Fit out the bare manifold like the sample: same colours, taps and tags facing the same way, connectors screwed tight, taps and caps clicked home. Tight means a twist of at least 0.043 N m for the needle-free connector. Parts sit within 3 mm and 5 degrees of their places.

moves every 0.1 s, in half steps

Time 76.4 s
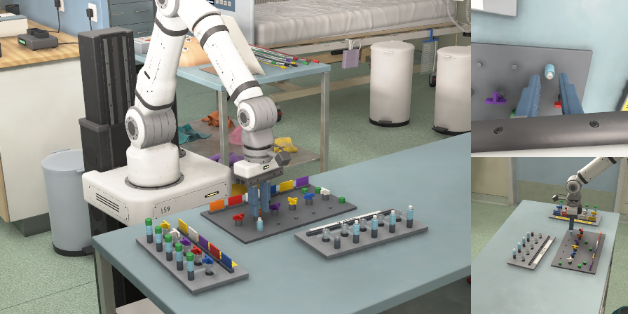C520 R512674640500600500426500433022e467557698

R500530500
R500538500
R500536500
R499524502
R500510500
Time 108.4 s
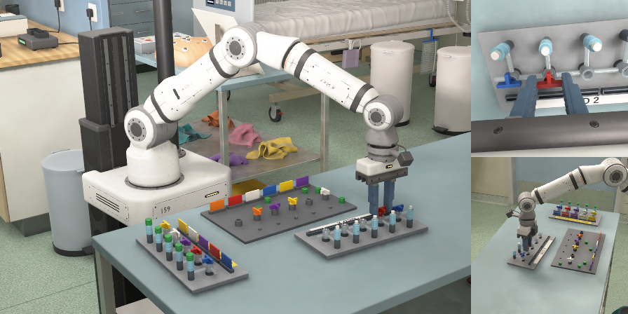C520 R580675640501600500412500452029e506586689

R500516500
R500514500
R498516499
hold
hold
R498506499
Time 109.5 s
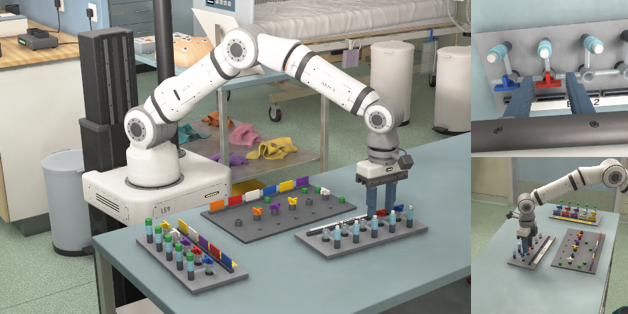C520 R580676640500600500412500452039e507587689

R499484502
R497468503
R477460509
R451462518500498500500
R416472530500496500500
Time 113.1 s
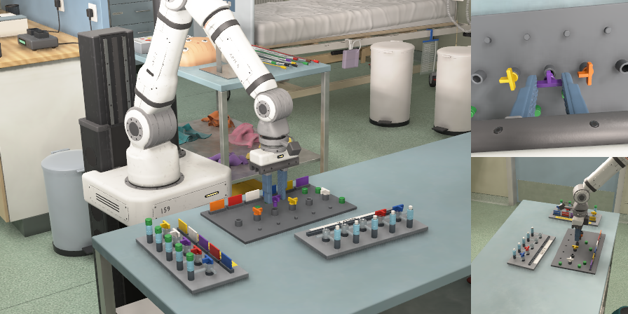C520 R522674661500600500417500444029e468555708

R549452472
R582466452500504500500
R608484436500506500500
R621496430500506500500
R621500430500506500500
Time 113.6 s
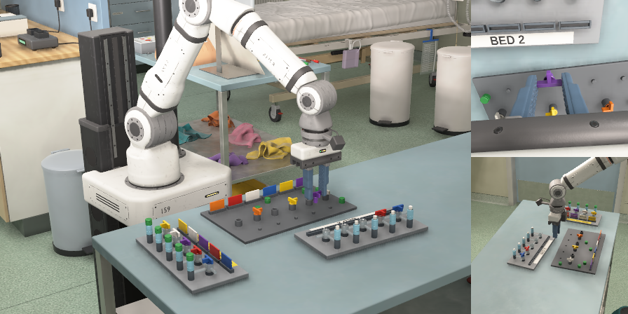C520 R548667647499600500415500448029e481563699

R618504431499506497500
R610510435499506497500
R580518451
R549520472
R521512489
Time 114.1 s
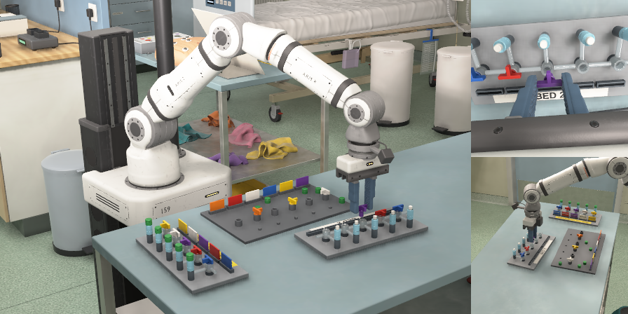C520 R569671635500600500413500451029e499580688

hold
R500500500
hold
hold
R500506500500502500500
R499510502
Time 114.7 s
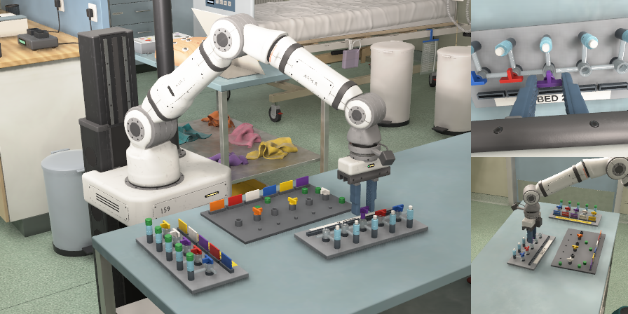C520 R569672634500600500413500451029e499581688

R499512502
R500510500
R500506500
hold
hold
hold
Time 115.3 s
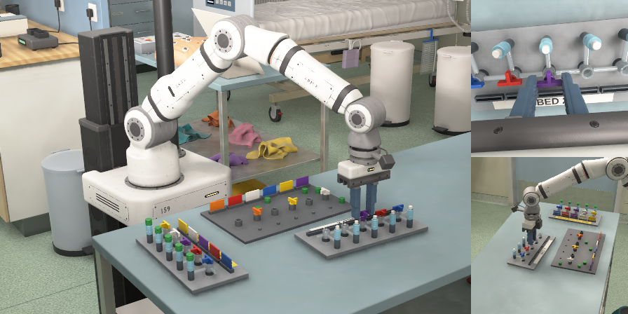C520 R569674635500600500413500451029e500582687

R500506500
R500514500
R500516500
R500516500
R497512501
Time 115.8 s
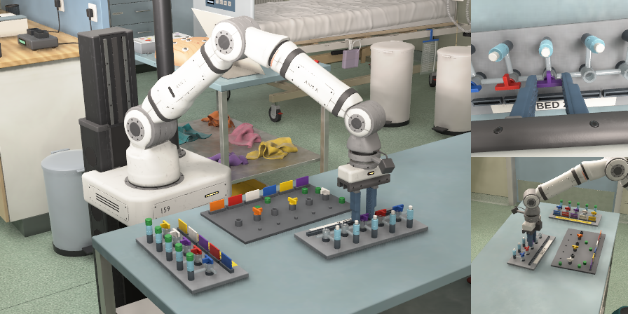C520 R569676635500600500413500451029e500582687

R497516501
hold
hold
R498506499
R498500499501500503510
R498498499
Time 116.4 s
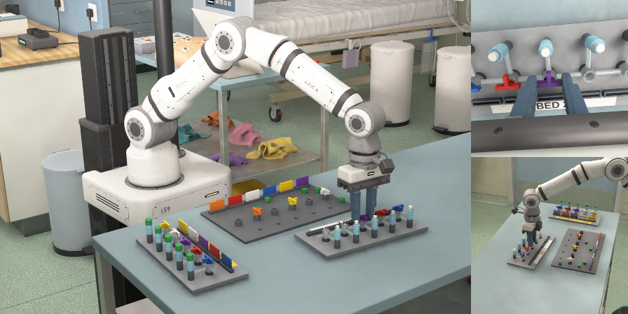C520 R569676635500600500413500452032e500583687

hold
hold
R500496500
R500484500
R499468504500502500500
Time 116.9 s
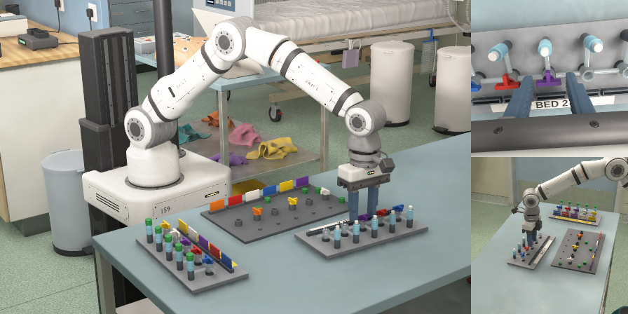C520 R569675634500600500413500452039e500582687

R495460518500514500500
R489462534501530498500
R480472563501554498500
R473484588500576500500
R468494606500590500500
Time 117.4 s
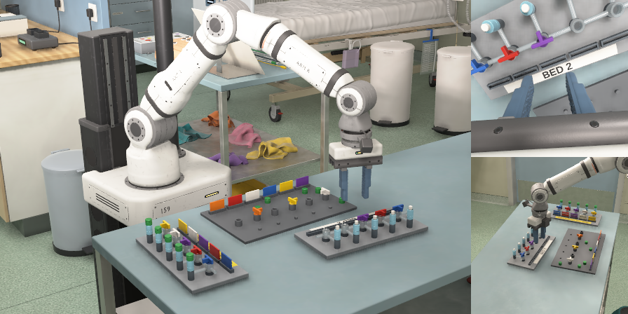C520 R565667647500600500401500488039e494572696

R465498609500598500500
R464500611500600500500
R464504611503598499500
R469514599503588499500
R474524580502572501500
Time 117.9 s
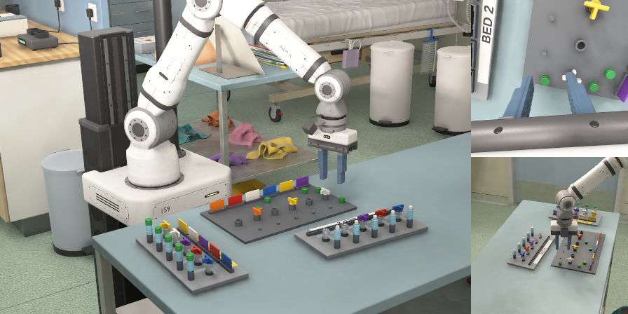C520 R556668676500600500427500569039e484560711

R485532552502546501500
R493532525500524500500
R497520507
hold
hold
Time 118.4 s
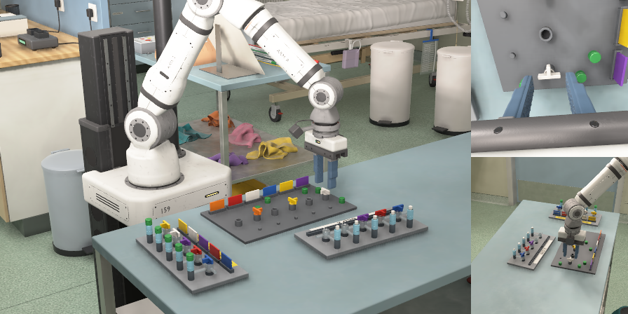C520 R553674683500600500445500583039e485560713

hold
R503510499
R503520499
R500526500
R500524500
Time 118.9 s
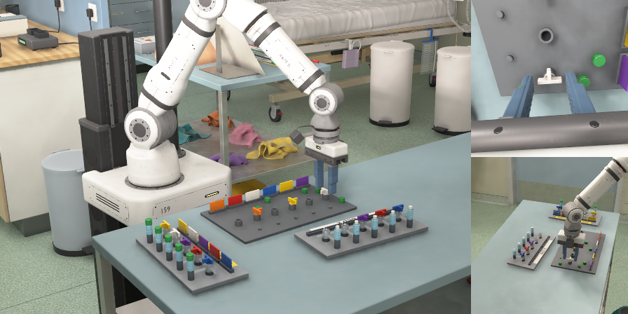C520 R554679683500600500444500583039e487561712

R500514500
R500508500
hold
hold
R500500500500502500461
hold
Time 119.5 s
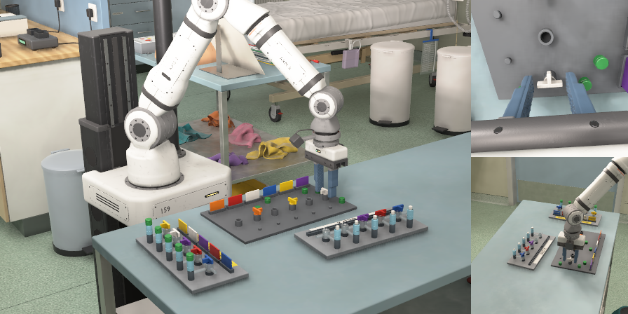C520 R554680683500600500445500583039e488562712

hold
hold
hold
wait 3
R500492500
R500484500
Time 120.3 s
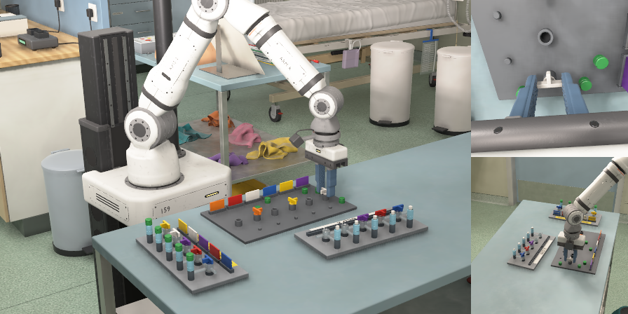C520 R554680683500600500445500584029e488562712

R500472500
R501464498500498500500
R502456484500486500500
R501454464500472500500
R504466433500448500500
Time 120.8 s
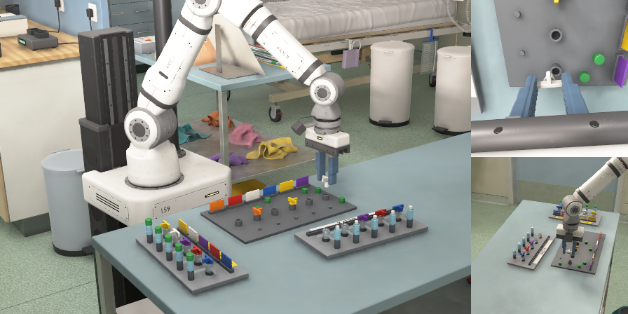C520 R554670679500600500437500577029e484560712

R506482404499426502500
R510496384499412502500
R510500378500404500500
R508500377500400500500
R508500377497402501500
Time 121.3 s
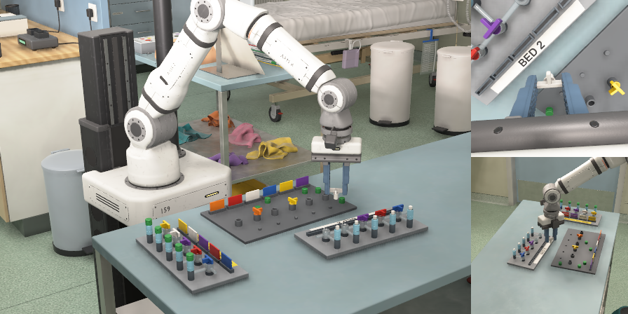C520 R557668649500600501400500508029e489567698

R508506390497412501500
R506512410498428499500
R504516439498452499500
R502518467500472500500
R501512487500486500500
